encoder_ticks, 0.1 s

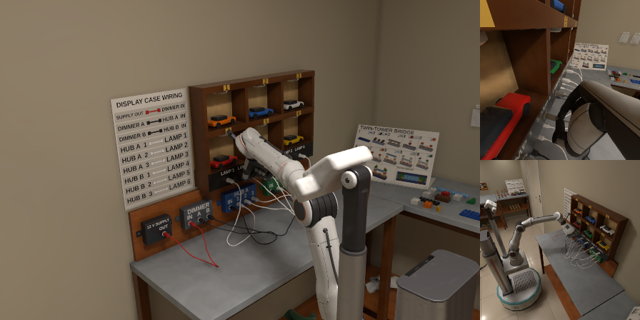R joints 16 17 66 -51 72 69, 734 -281 223, 50 1 -87, 2 -100 -1, 0, tips 24 57 154, 26 77 156, 9 64 89, -15 61 79, -31 60 72. Torso joints 290. Base. Camera -484 790 835, 73 -61 -31, -65 -76 -4
2231,2246,2802,1466,2872,2838,0,24,57,154,26,77,156,9,64,89,-15,61,79,-31,60,72,290,0,0,2048

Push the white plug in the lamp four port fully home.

2229,2257,2788,1465,2875,2833,0,27,69,148,29,65,150,9,64,89,-15,61,79,-31,60,73,290,0,0,2048
